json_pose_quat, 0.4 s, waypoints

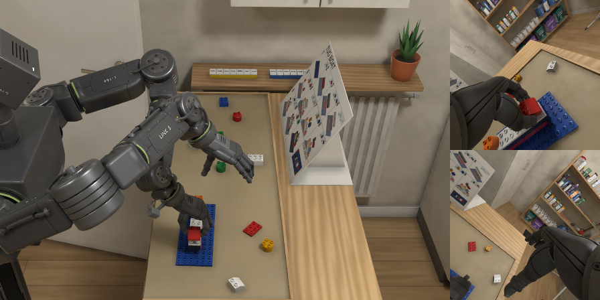R 537 -11 331, 0 0 -100, 100 0 0, 81, tips 13 -10 103, 18 89 104, 3 90 105, -11 90 102, -24 88 86. L 459 30 90, 0 0 -100, -100 2 0, 27, tips 13 -18 104, 20 -58 105, 6 -58 105, -8 -35 47, -18 -35 43. Base. Camera 529 -953 1172, 0 77 -64, 100 1 1
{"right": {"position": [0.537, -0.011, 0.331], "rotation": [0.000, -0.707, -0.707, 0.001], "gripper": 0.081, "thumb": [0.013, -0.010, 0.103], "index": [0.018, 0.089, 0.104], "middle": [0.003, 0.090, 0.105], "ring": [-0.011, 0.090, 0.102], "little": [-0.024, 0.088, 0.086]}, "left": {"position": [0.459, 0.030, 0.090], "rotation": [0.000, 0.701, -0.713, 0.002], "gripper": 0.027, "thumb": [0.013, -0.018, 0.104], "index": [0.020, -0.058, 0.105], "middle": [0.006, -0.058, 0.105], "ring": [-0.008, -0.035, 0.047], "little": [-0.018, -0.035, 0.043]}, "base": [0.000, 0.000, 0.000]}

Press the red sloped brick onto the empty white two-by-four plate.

{"right": {"position": [0.537, -0.010, 0.331]}, "left": {"position": [0.459, 0.032, 0.087], "rotation": [0.001, 0.701, -0.713, 0.002], "gripper": 0.012, "thumb": [0.014, -0.033, 0.100], "index": [0.019, -0.052, 0.103], "middle": [0.005, -0.051, 0.103], "ring": [-0.008, -0.036, 0.046]}}
